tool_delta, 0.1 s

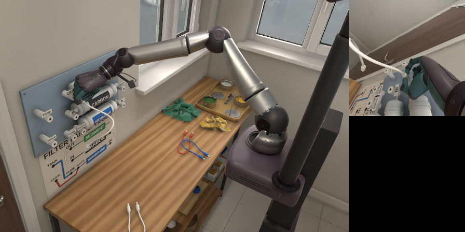R -297 610 931, -52 85 -4, -49 -34 -80, 3, tips 20 33 107, 23 56 108, 6 45 63, -10 43 55, -22 42 50. Camera 1108, 5 57 82, 100 -9 0

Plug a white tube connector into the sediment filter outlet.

R497500495505482508497t501509495i498487492m500499500r499500500l501499500
